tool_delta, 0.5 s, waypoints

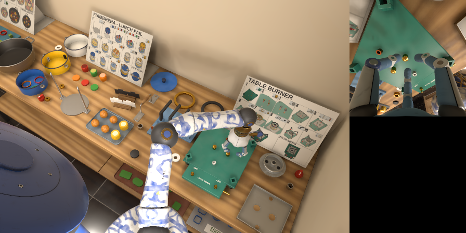R 275 1115 616, -1 100 0, -37 0 -93, 35, tips 0 -25 147, 22 13 146, -22 13 146. Base. Camera 2079, 1 81 58, 100 -1 0

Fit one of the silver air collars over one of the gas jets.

R689520504501501475504t500497500i502501500m498501500 B500500500
